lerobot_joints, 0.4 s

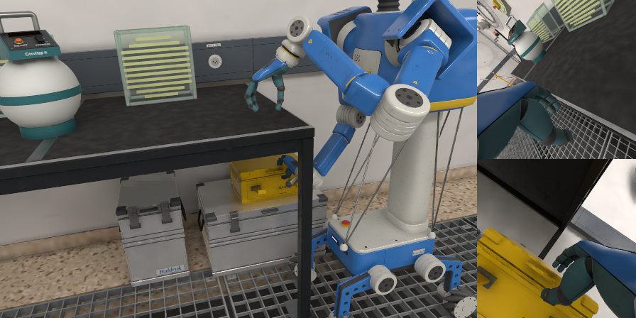R joints -14 5 -28 70 -80 -101 133, 290 -346 491, 18 -75 -64, 1 -65 76, 47, tips 15 16 124, 21 78 126, 4 78 126. L joints 46 50 -26 128 58 -94 39, 501 117 918, 0 -1 -100, -90 43 0, 48, tips 15 -15 125, 21 -78 126, 4 -78 125. Torso joints 479. Base. Camera 818 1095 1172, -21 -90 -37, -97 25 -6
{"right_j1.pos": -14.2, "right_j2.pos": 5.2, "right_j3.pos": -27.7, "right_j4.pos": 70.0, "right_j5.pos": -79.9, "right_j6.pos": -101.3, "right_j7.pos": 132.8, "right_grip.pos": 49, "right_thumb_x.pos": 15.0, "right_thumb_y.pos": 16.0, "right_thumb_z.pos": 124.1, "right_index_x.pos": 20.9, "right_index_y.pos": 78.3, "right_index_z.pos": 125.6, "right_middle_x.pos": 4.0, "right_middle_y.pos": 78.3, "right_middle_z.pos": 125.5, "left_j1.pos": 46.3, "left_j2.pos": 50.4, "left_j3.pos": -25.9, "left_j4.pos": 128.0, "left_j5.pos": 57.9, "left_j6.pos": -93.6, "left_j7.pos": 39.3, "left_grip.pos": 50, "left_thumb_x.pos": 14.8, "left_thumb_y.pos": -15.2, "left_thumb_z.pos": 124.7, "left_index_x.pos": 21.1, "left_index_y.pos": -78.3, "left_index_z.pos": 125.6, "left_middle_x.pos": 4.1, "left_middle_y.pos": -78.1, "left_middle_z.pos": 125.4, "t1.pos": 479.0, "forward.pos": 0.0, "left.pos": 0.0, "turn_left.pos": 0.0}

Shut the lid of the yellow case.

{"right_j1.pos": -23.0, "right_j2.pos": 5.4, "right_j3.pos": -29.5, "right_j4.pos": 93.7, "right_j5.pos": -75.8, "right_j6.pos": -99.1, "right_j7.pos": 120.4, "right_grip.pos": 49, "right_thumb_x.pos": 15.1, "right_thumb_y.pos": 16.3, "right_thumb_z.pos": 124.9, "right_index_x.pos": 20.9, "right_index_y.pos": 79.0, "right_index_z.pos": 125.6, "right_middle_x.pos": 4.0, "right_middle_y.pos": 79.0, "right_middle_z.pos": 125.5, "left_j1.pos": 46.3, "left_j2.pos": 50.4, "left_j3.pos": -25.9, "left_j4.pos": 128.0, "left_j5.pos": 57.9, "left_j6.pos": -93.6, "left_j7.pos": 39.2, "left_grip.pos": 50, "left_thumb_x.pos": 15.1, "left_thumb_y.pos": -15.9, "left_thumb_z.pos": 124.7, "left_index_x.pos": 21.0, "left_index_y.pos": -77.8, "left_index_z.pos": 125.6, "left_middle_x.pos": 4.1, "left_middle_y.pos": -78.4, "left_middle_z.pos": 125.8, "t1.pos": 479.0, "forward.pos": 0.0, "left.pos": 0.0, "turn_left.pos": 0.0}
